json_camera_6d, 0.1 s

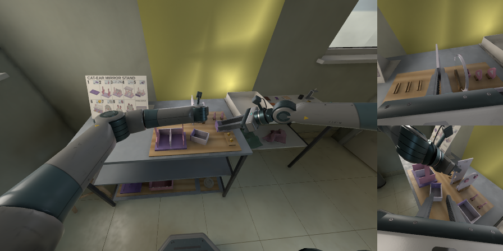R 173 -1 643, -68 19 71, 51 -58 64, 40. L 28 -105 804, -7 -20 98, 100 -6 6, 6. Base. Head -3 42. Camera 590, 0 -74 -67
{"right": {"position": [0.173, -0.001, 0.643], "rotation": [-0.527, -0.796, -0.298, 0.509, -0.576, 0.640], "gripper": 0.040}, "left": {"position": [0.028, -0.105, 0.804], "rotation": [-0.044, -0.977, -0.207, 0.997, -0.057, 0.057], "gripper": 0.006}, "base": [0.000, 0.000, 0.000], "head": [-0.053, 0.733]}

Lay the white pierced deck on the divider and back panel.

{"right": {"position": [0.173, -0.001, 0.643], "rotation": [-0.527, -0.796, -0.298, 0.509, -0.576, 0.640], "gripper": 0.040}, "left": {"position": [0.028, -0.119, 0.791], "rotation": [-0.046, -0.976, -0.211, 0.997, -0.058, 0.050], "gripper": 0.000}, "base": [0.000, 0.000, 0.000], "head": [-0.051, 0.734]}
